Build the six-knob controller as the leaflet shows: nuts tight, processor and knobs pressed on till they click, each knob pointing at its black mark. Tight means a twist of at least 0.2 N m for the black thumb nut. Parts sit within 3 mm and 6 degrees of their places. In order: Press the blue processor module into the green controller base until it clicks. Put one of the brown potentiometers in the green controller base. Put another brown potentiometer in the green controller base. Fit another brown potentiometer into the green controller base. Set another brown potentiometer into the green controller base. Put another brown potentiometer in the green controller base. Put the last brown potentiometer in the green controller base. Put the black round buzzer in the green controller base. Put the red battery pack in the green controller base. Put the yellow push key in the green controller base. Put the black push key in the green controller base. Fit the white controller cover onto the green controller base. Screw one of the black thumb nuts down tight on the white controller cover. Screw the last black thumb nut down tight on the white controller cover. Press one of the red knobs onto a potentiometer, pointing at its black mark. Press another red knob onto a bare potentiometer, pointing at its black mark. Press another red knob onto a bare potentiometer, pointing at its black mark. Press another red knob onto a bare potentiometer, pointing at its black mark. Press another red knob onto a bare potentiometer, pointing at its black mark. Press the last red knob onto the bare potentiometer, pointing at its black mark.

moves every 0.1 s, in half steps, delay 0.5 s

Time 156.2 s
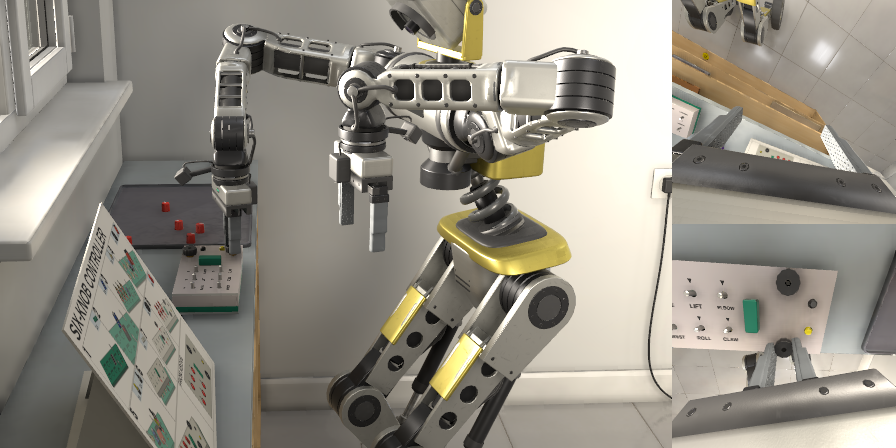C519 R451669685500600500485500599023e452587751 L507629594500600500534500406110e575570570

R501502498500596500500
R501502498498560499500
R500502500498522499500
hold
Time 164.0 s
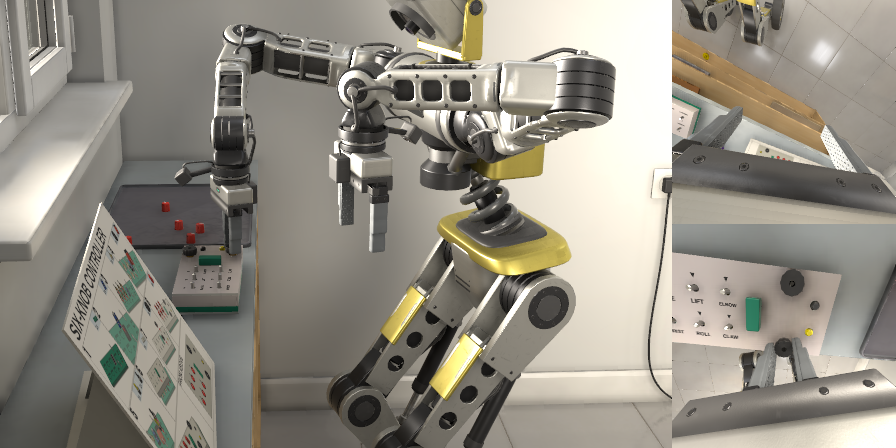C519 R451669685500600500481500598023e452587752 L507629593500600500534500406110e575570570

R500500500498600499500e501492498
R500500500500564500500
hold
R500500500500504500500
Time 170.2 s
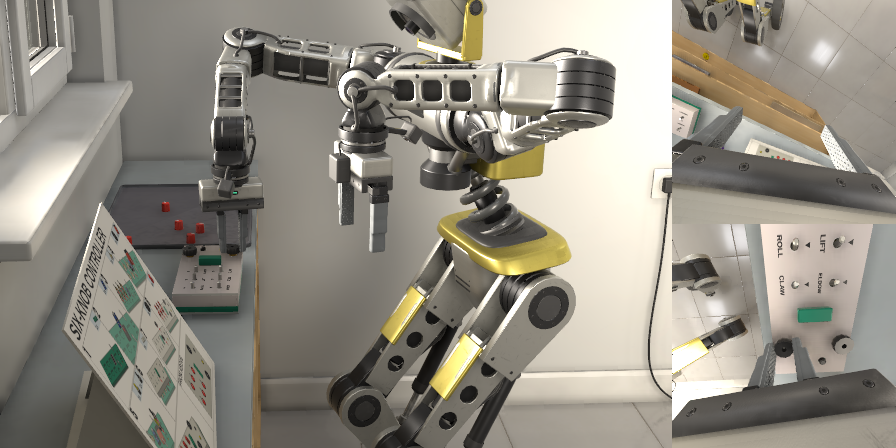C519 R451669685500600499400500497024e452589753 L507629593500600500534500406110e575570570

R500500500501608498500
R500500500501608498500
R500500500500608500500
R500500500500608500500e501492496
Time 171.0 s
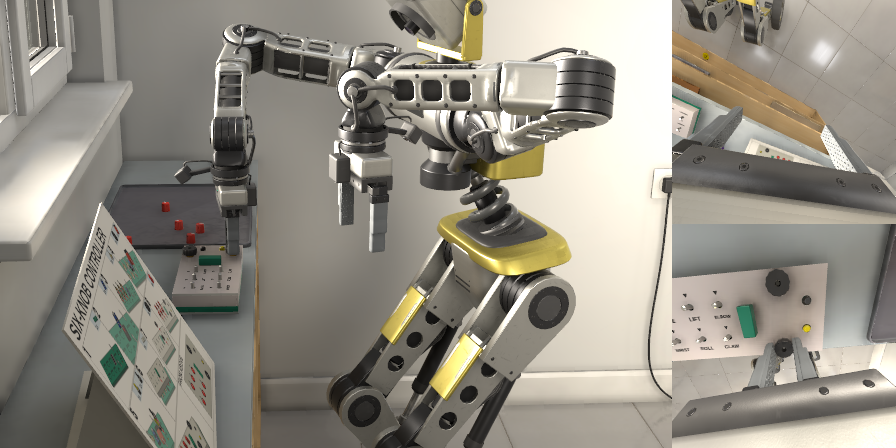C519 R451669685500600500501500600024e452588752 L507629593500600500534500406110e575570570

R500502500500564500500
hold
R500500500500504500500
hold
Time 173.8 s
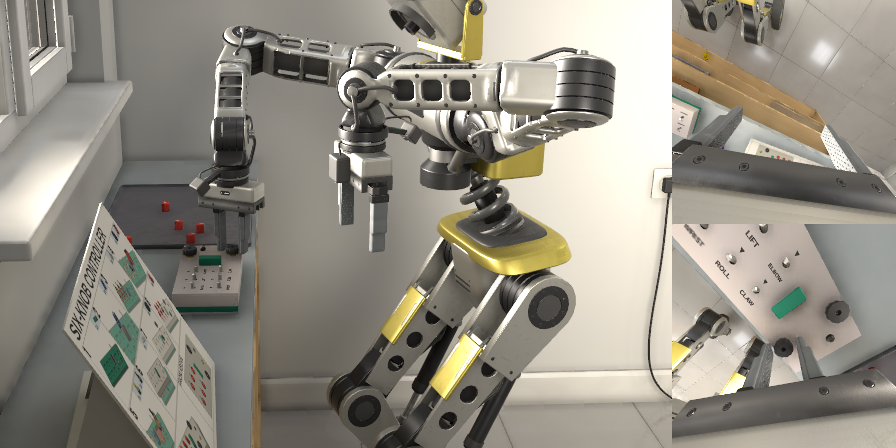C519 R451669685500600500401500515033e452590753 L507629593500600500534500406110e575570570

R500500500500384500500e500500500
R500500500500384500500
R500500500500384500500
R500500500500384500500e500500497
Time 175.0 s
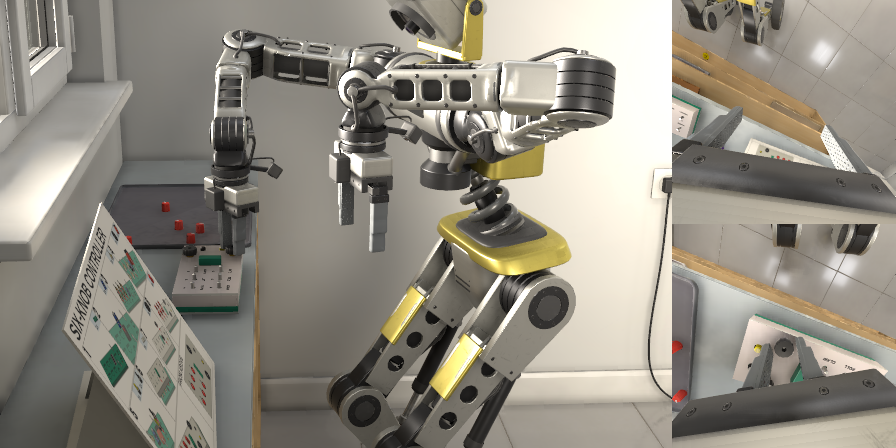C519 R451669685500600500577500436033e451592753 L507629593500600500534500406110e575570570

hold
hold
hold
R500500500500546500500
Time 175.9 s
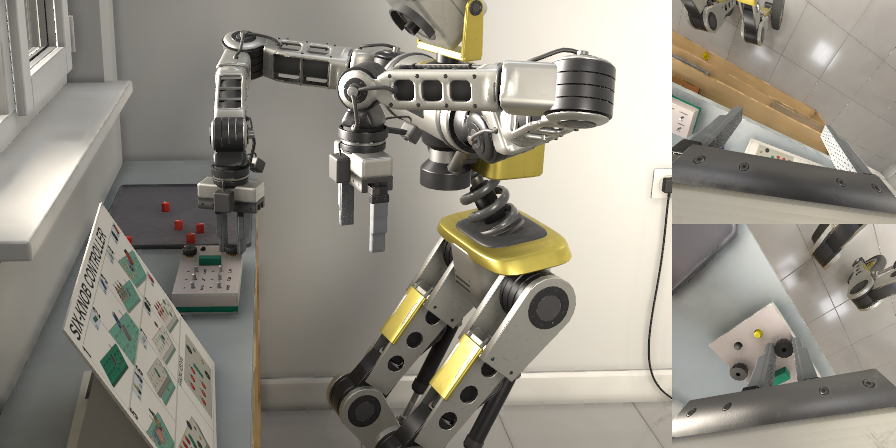C519 R451670685500600500592500460024e452591753 L507629593500600500534500406110e575570570

R500500500500608500500
R500500500500606500500
R500500500500606500500
R500500500500604500500e500494500
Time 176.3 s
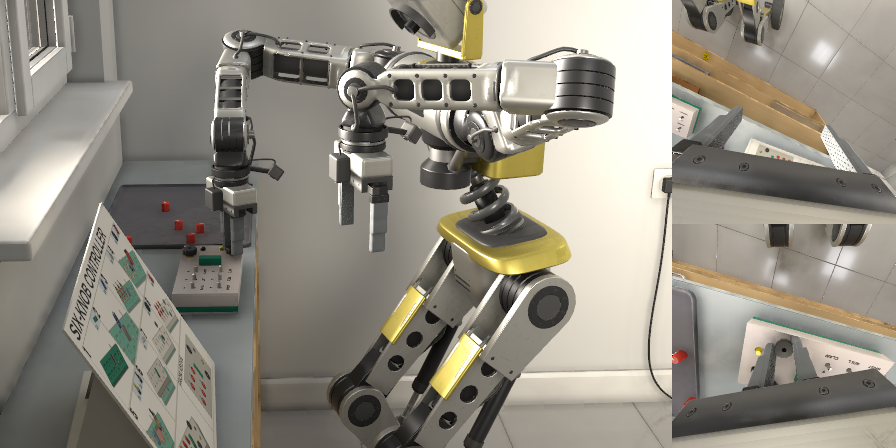C519 R451670685500600500536500407024e451591753 L507629593500600500534500406110e575570570

R499500502500578500500
R499500502500550500500
R499500502500538500500
R500500500500536500500
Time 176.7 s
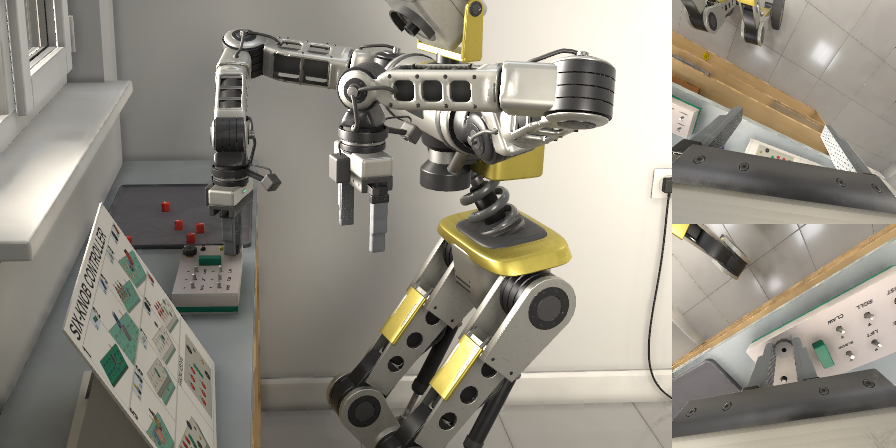C519 R451670685500600500458500409024e452591753 L507629593500600500534500406110e575571570

R500500500500536500500
R500500500500540500500
R499500502500566500500
R499500502500592500500e501494496
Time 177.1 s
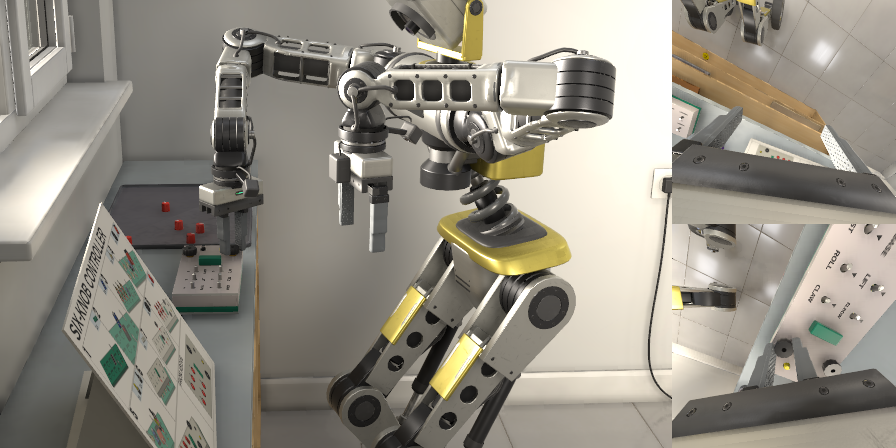C519 R451670685500600500422500437024e452590753 L507629593500600500534500406110e575570570

R499500502500604500500
R500500500500608500500
R500500500500608500500
R500500500500608500500e500494500
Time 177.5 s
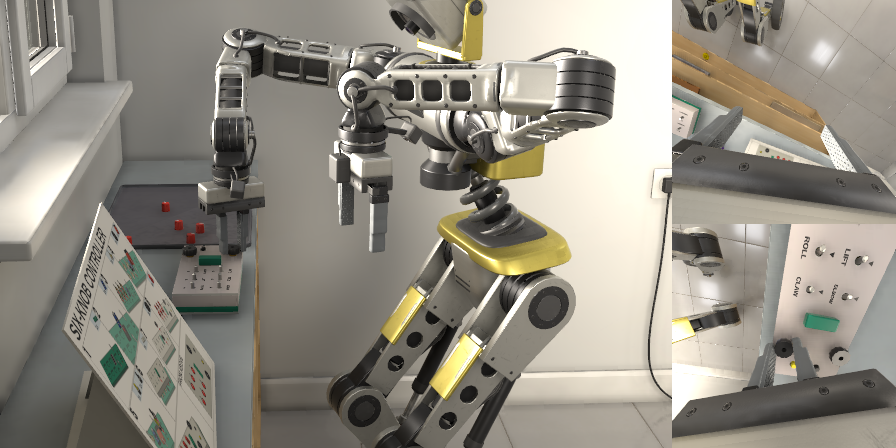C519 R451670685500600500405500469024e452590753 L507629593500600500534500406110e575570570

R500500500498608499500
R500500500498608499500
R500500500500606500500e500496500
R500500500500606500500
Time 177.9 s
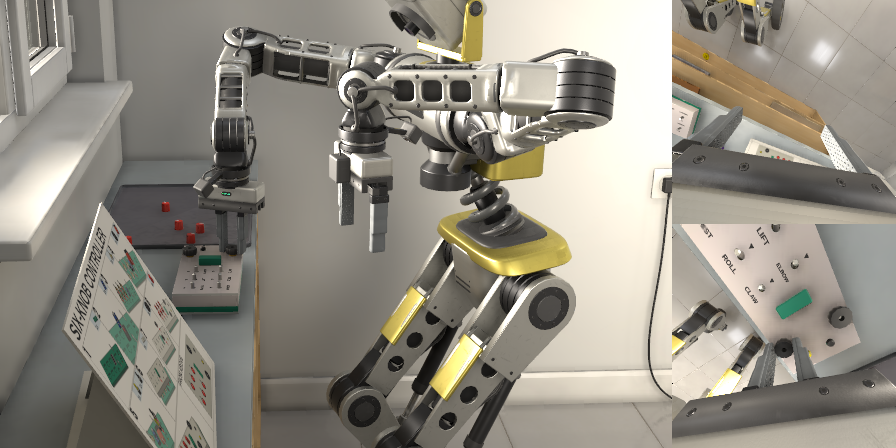C519 R451670685500600500411500546024e452589752 L507629593500600500534500406110e575570570

R500500500500608500500e501492496
R500500500500608500500
R500500500500608500500
R500500500500608500500
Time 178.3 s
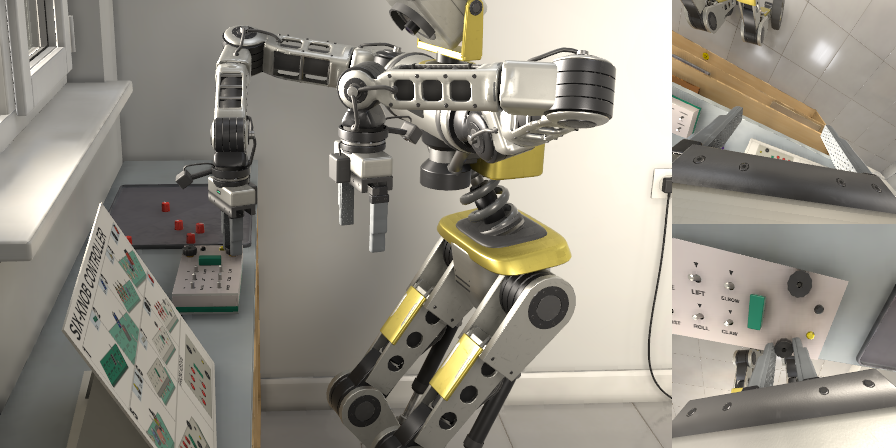C519 R451670685500600500471500596024e452589752 L507629593500600500534500406110e575570570

R500500500500608500500e501492496
R500500500498600499500
R500500500498562499500
R500500500500524500500
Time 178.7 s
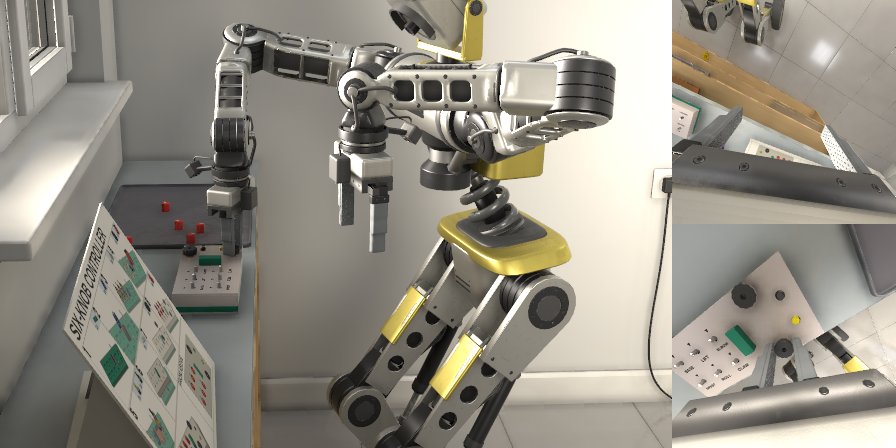C519 R451670685500600500549500587024e452588752 L507629593500600500534500406110e575570570

hold
hold
R500500500500498500510
R500500500500498500508
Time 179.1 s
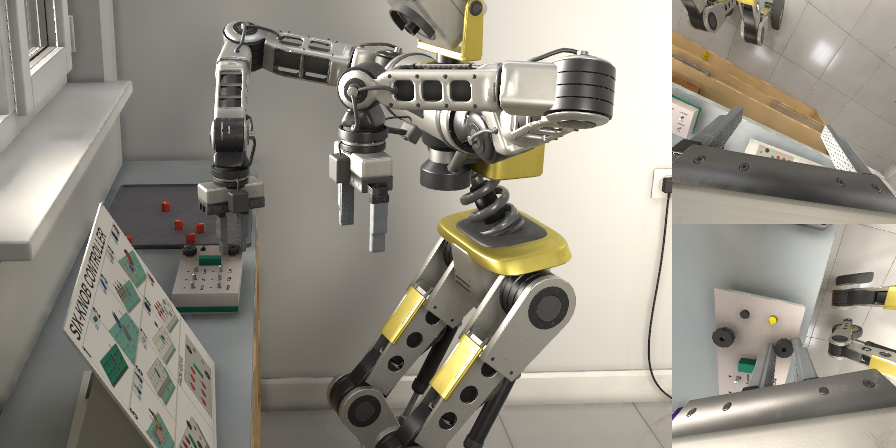C519 R451670685500600500592500539024e452587751 L507629593500600500534500406110e575570570

hold
hold
R500500500500492500500
R500500500500454500500
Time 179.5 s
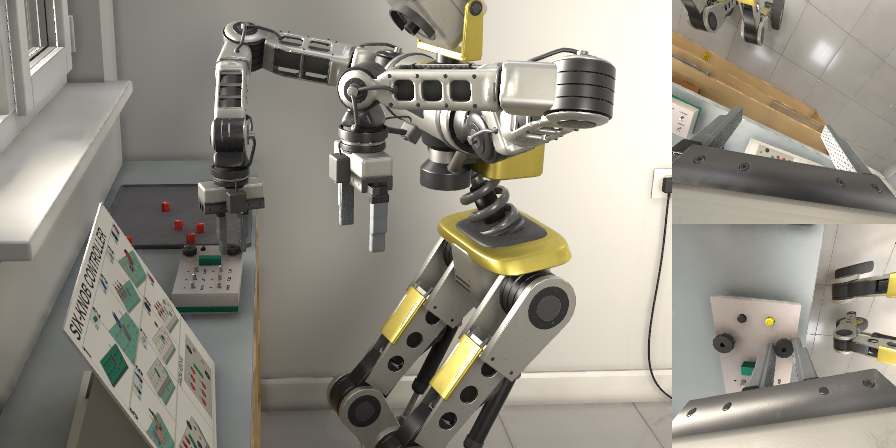C519 R451670685500600500593500537026e452587751 L507629593500600500534500406110e575570570

R500500500500412500500
R500502500500392500500e500502497
R500500500500388500500
R500498500500388500500
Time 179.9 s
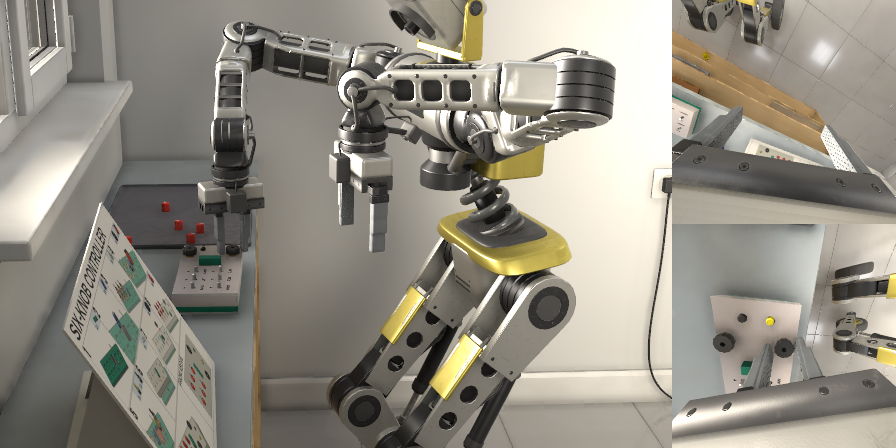C519 R451670685500600500592500539032e452587751 L507629593500600500534500406110e575570570

R500500500500388500500
R500500500499388502500
R500500500499388502500e500500503
R500500500500388500500
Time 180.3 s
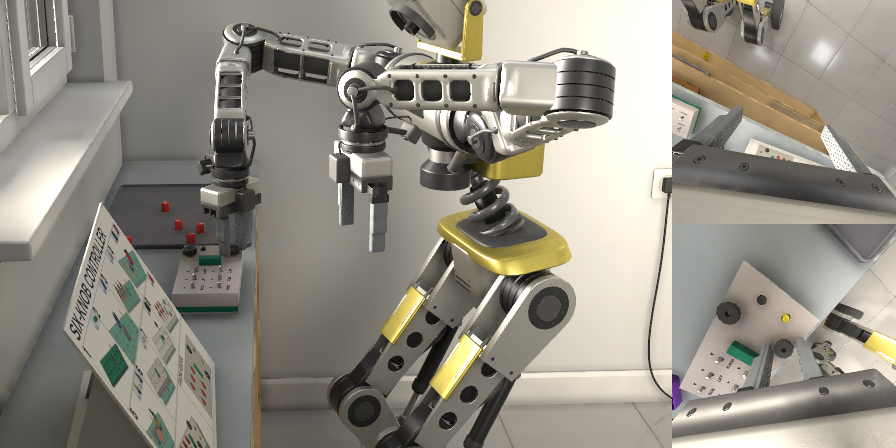C519 R451670685500600500542500591032e452587751 L507629593500600500534500406110e575570570

R500500500500388500500
R500502500500388500500
R500500500500388500500e500500500
R500500500500388500500
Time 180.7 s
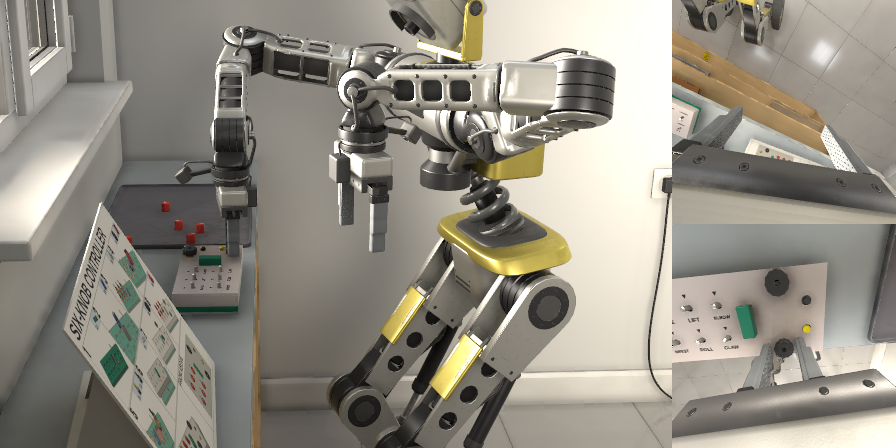C519 R451670685500600500461500592032e452589752 L507629593500600500534500406110e575570570

R500500500500388500500
R499500502500388500500
R499500502500388500500e500500500
R500500500500388500500
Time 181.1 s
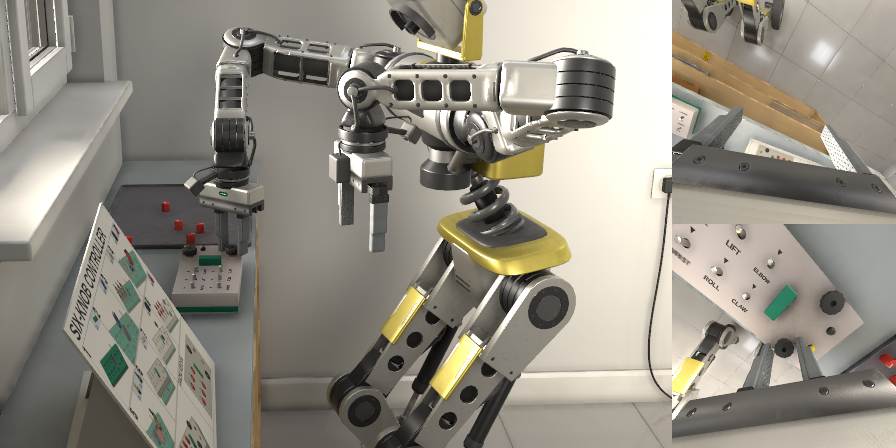C519 R451670685500600500406500533032e452589752 L507629593500600500534500406110e575570570

R501500498500388500500
R500500500500388500500
R500500500500388500500e500502500
R500500500500388500500
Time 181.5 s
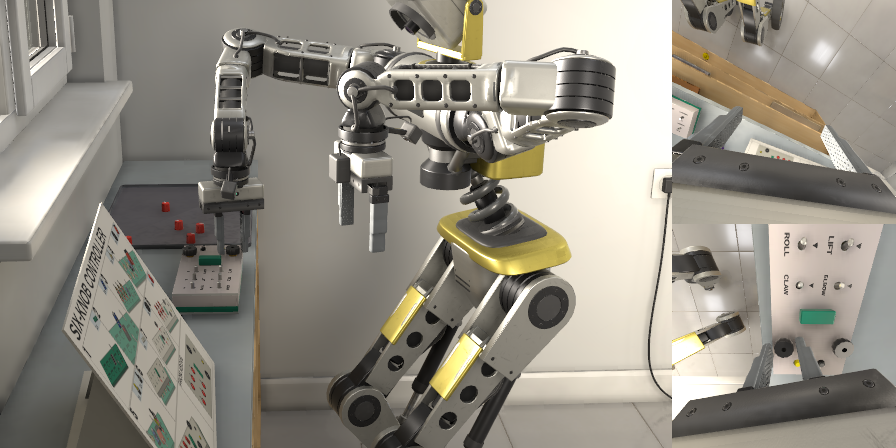C519 R451670685500600500412500452032e452590753 L507629593500600500534500406110e575570570

R500500500500388500500
R500500500500388500500e500498500
R500500500500388500500
R500500500500388500500
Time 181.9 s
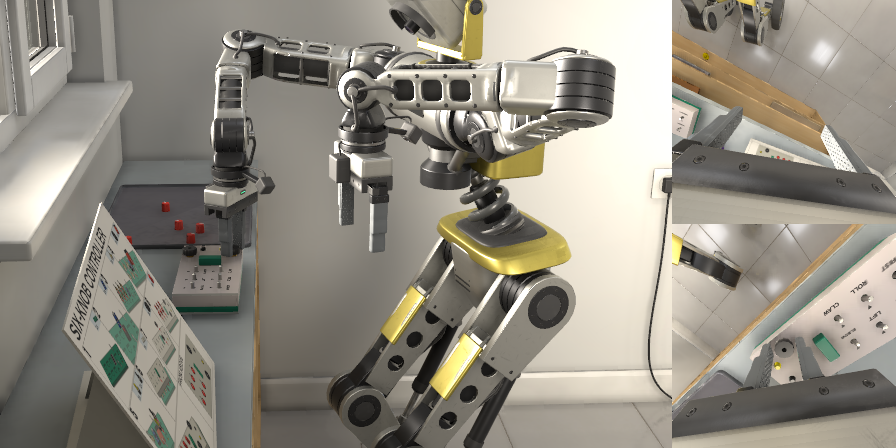C519 R451670685500600500477500403032e452591753 L507629593500600500534500406110e575570570

R500500500500396500500
R500500500500434500500
R500500500500476500468
hold
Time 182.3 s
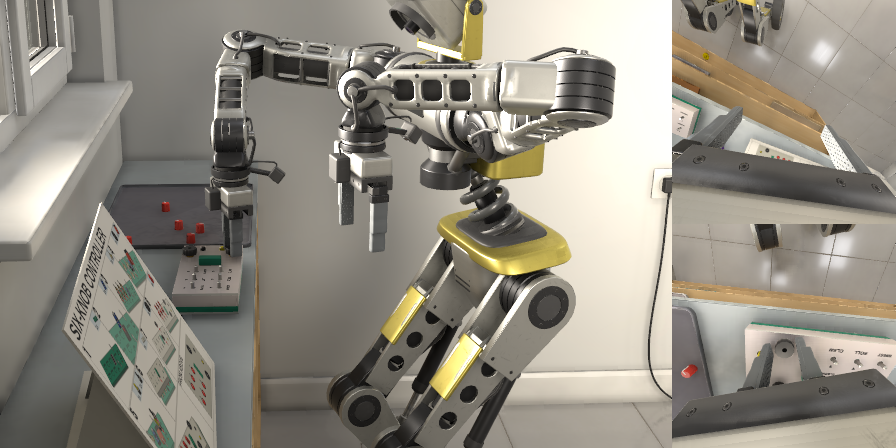C519 R451670685500600500557500418032e452591753 L507629593500600500534500406110e575570570

hold
hold
hold
hold
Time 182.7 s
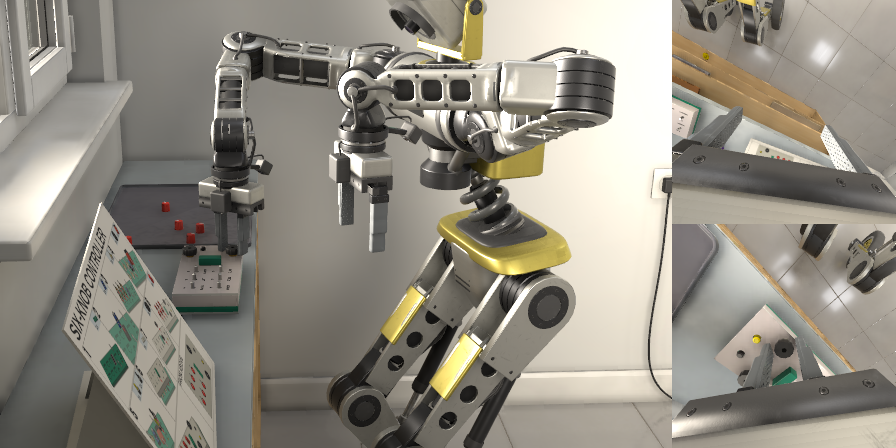C519 R451670685500600500590500456024e451592753 L507629593500600500534500406110e575570570

R500500500500546500500e501492496
R500500500500592500500
R500500500500610500500
R500500500500612500500
R500500500500612500500
R500500500500612500500e500494500
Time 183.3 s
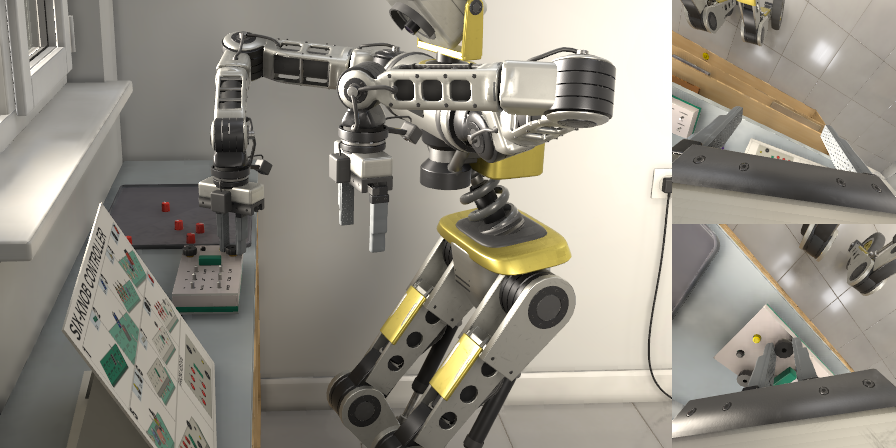C519 R451670685500600500583500444024e452591753 L507629594500600500534500406110e575570570

R499500502500612500500
R499500502500610500500
R499500502500610500500
R499500502500612500500e501494496
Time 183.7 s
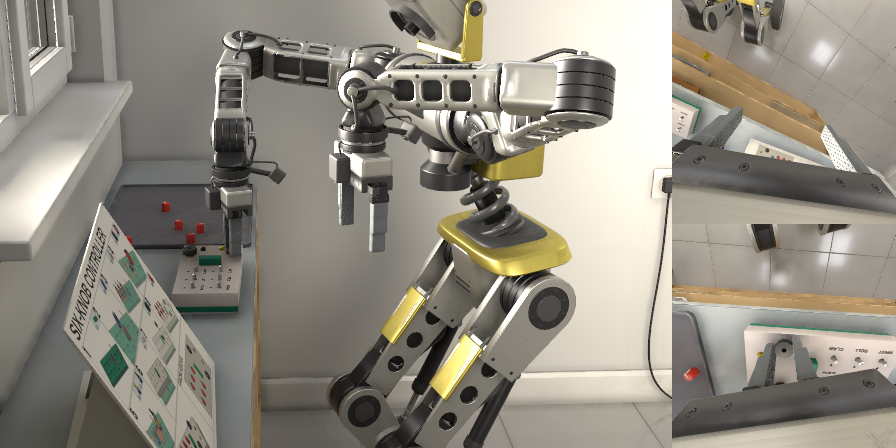C519 R451670685500600500515500401024e452591753 L507629593500600500534500406110e575570570

R499500502500612500500
R499500502500612500500
R499500502500612500500
R499500502500612500500e500494500
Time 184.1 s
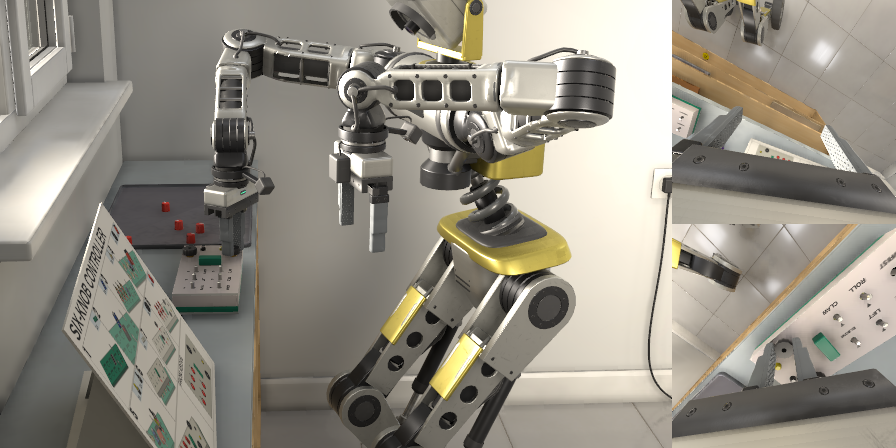C519 R451670685500600500438500422024e452591753 L507629593500600500534500406110e575570570

R499500502500612500500
R499500502500612500500
R499500502500612500500
R502500501500612500500e501494496
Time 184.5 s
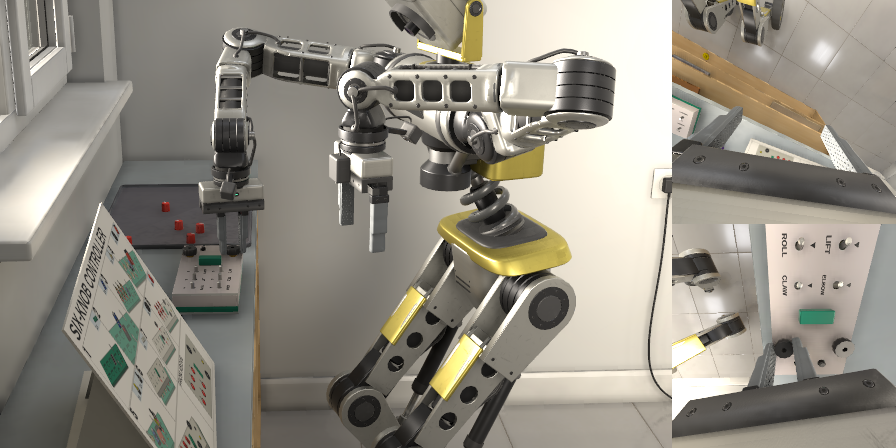C519 R451670685500600500400500494024e452590752 L507629593500600500534500406110e575570570

R502500501500612500500
R502500501500612500500
R502500501498610499500e501494496
R502500501498608499500
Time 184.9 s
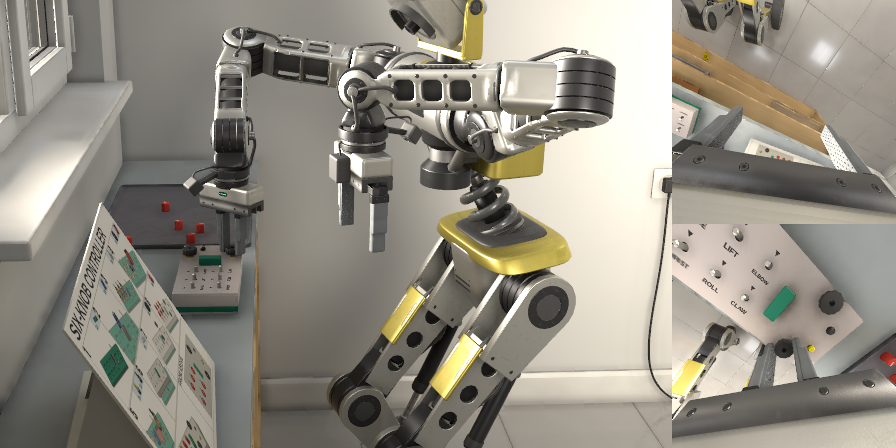C519 R451670685500600500428500570024e452590752 L507629593500600500534500406110e575570570

R500500500500592500500
R499500502500570500500
R499500502500540500500
R499500502500516500500
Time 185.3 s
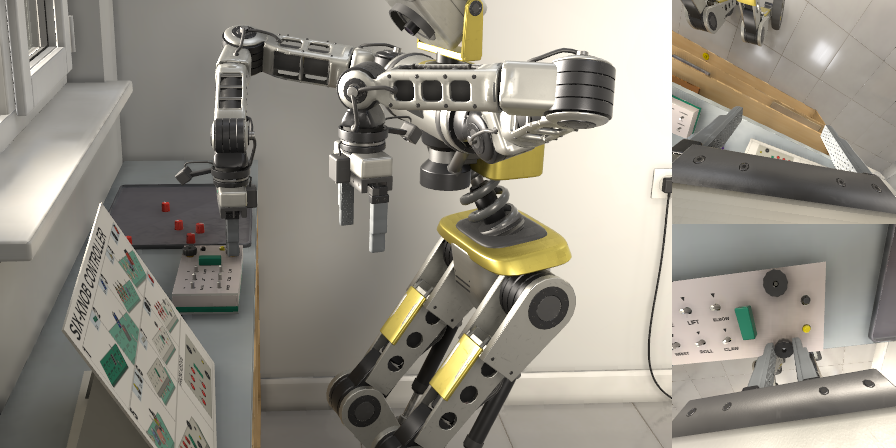C519 R451670685500600500503500600024e452588752 L507629593500600500534500406110e575570570

hold
hold
R499500502500526500500
R499500502500546500500
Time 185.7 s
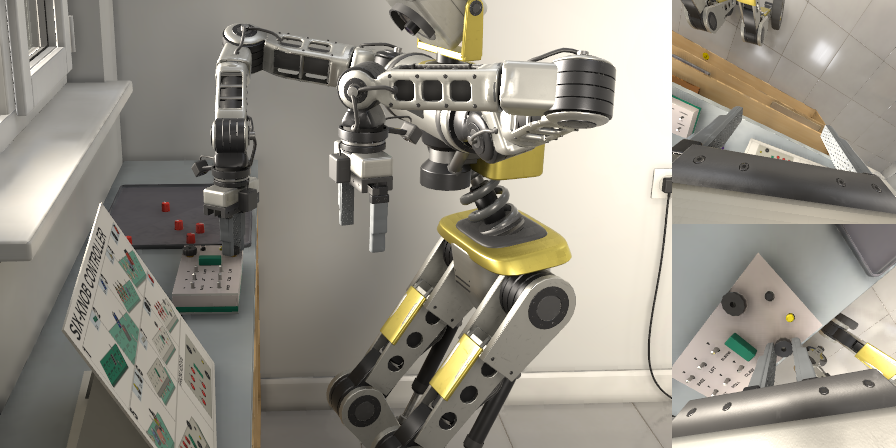C519 R451670685500600500552500585023e452588752 L507629593500600500534500406110e575570570

R499500502500536500500
hold
hold
R499500502501502498510
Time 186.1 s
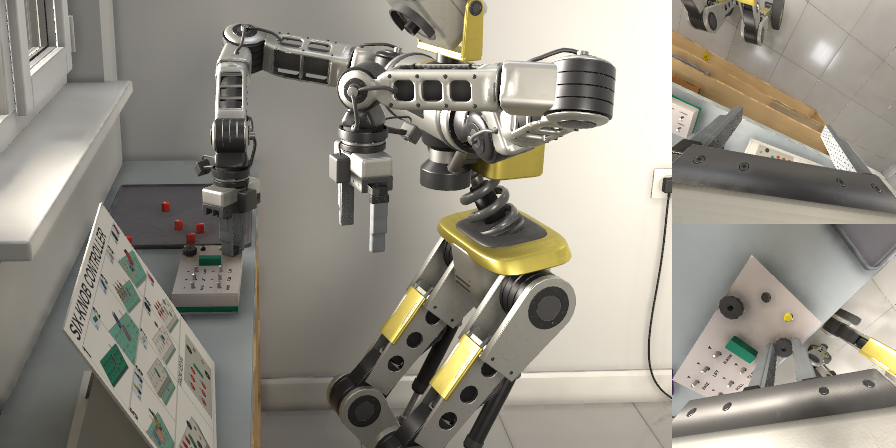C519 R451670685500600500559500581023e452588752 L507629593500600500534500406110e575570570

hold
hold
hold
hold
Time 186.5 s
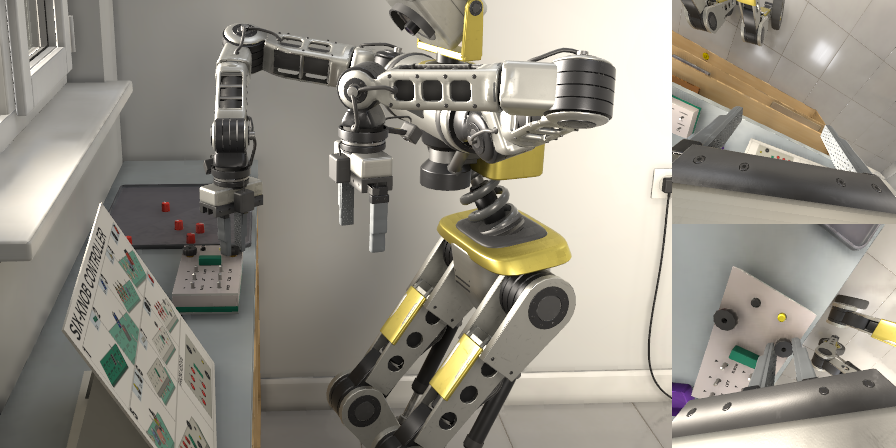C519 R451670685500600500570501571023e452588752 L507629593500600500534500406110e575570570

hold
R495470509
R487444523499500502497
R472448552
R456472580e521488576
R447490596e526498582
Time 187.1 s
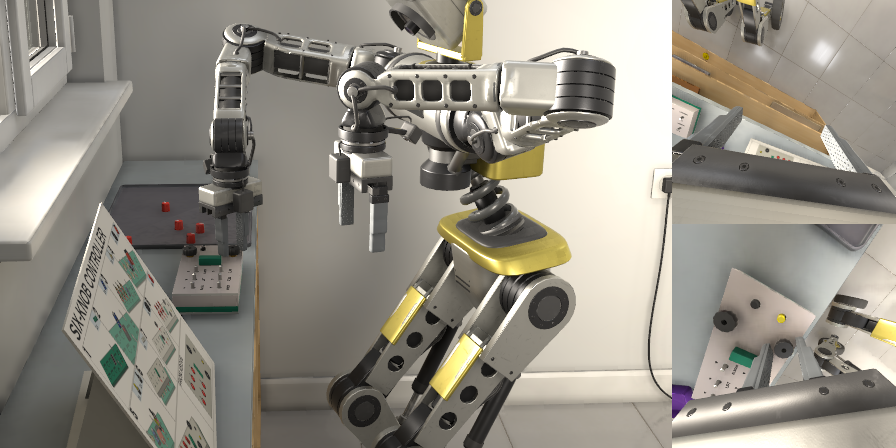C519 R451670685500600500571500571033e452588752 L507629593500600500534500406110e575570570

R443502600e529510579
R442506602e531516573
R443508603e533514567
R443508603
